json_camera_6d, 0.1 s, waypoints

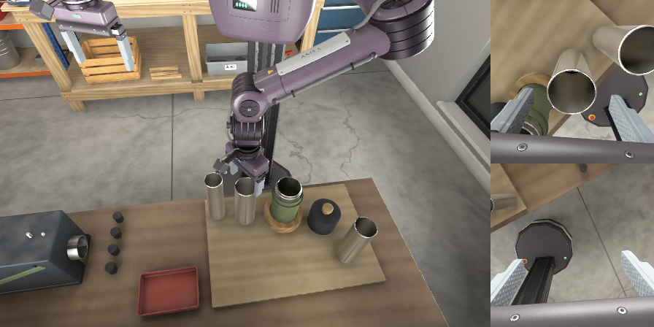R -314 -230 639, -2 62 78, -97 -18 13, 110. L 1 46 784, -2 62 78, -67 -59 45, 86. Base. Camera 860, 2 -62 -78
{"right": {"position": [-0.314, -0.230, 0.639], "rotation": [-0.223, 0.762, -0.608, -0.975, -0.185, 0.126], "gripper": 0.110}, "left": {"position": [0.001, 0.046, 0.784], "rotation": [-0.742, 0.514, -0.429, -0.670, -0.591, 0.450], "gripper": 0.086}, "base": [0.000, 0.000, 0.000]}

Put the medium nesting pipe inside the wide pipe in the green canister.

{"right": {"position": [-0.315, -0.229, 0.639], "rotation": [-0.224, 0.761, -0.608, -0.974, -0.185, 0.127], "gripper": 0.110}, "left": {"position": [0.002, 0.058, 0.798], "rotation": [-0.739, 0.517, -0.432, -0.673, -0.587, 0.450], "gripper": 0.086}, "base": [0.000, 0.000, 0.000]}
